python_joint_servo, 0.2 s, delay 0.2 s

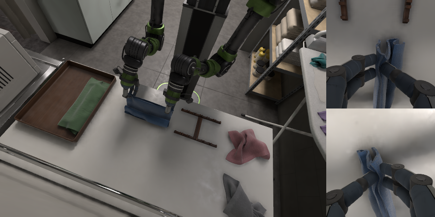R joints -5 -1 129 -9 -89 -168, 476 -202 970, 0 0 -100, -99 17 0, 2, tips 0 -12 145, 12 6 147, -12 7 147. L joints -33 9 116 -19 -89 -156, 486 -2 970, 0 0 -100, 100 -5 0, 3, tips 0 8 145, 12 -12 148, -12 -12 147. Torso joints 649. Base. Camera 862 32 1628, -48 -8 -87, -32 94 9
right.servo_j([-0.094, -0.016, 2.243, -0.165, -1.545, -2.934])
right.gripper.move(0.002)
right.move_thumb(0.000, -0.012, 0.145)
right.move_index(0.012, 0.006, 0.147)
right.move_middle(-0.012, 0.007, 0.147)
left.servo_j([-0.581, 0.159, 2.028, -0.331, -1.556, -2.714])
left.gripper.move(0.003)
left.move_thumb(0.000, 0.008, 0.145)
left.move_index(0.012, -0.012, 0.148)
left.move_middle(-0.012, -0.012, 0.147)
torso.move(0.649)
base.move(0.000, 0.000, 0.000)

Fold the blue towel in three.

right.servo_j([-0.092, 0.126, 2.311, -0.168, -1.755, -2.970])
right.gripper.move(0.000)
right.move_thumb(0.000, 0.003, 0.139)
right.move_index(0.012, -0.007, 0.141)
right.move_middle(-0.012, -0.007, 0.141)
left.servo_j([-0.580, 0.270, 2.103, -0.352, -1.739, -2.756])
left.gripper.move(0.000)
left.move_thumb(0.000, -0.008, 0.137)
left.move_index(0.012, 0.002, 0.141)
left.move_middle(-0.012, 0.003, 0.141)
